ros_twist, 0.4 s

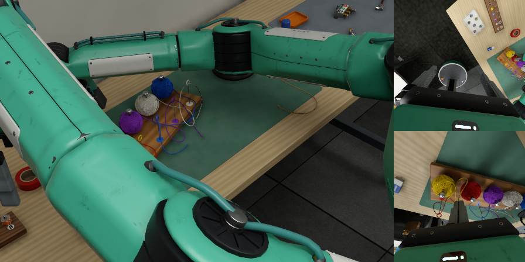R 655 -471 899, -37 1 -93, -2 -100 0, 1. L 649 -17 1258, 0 0 -100, 0 -100 0, 110. Camera 395 514 1763, 4 -75 -66, -100 -1 -5

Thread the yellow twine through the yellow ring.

right_twist: {linear: {x: -0.016, y: 0.006, z: 0.012}, angular: {x: 0.00, y: 0.00, z: 0.00}}
right_gripper: {position: 0.003}
left_twist: {linear: {x: 0.000, y: 0.000, z: 0.000}, angular: {x: 0.00, y: 0.00, z: 0.00}}
left_gripper: {position: 0.110}
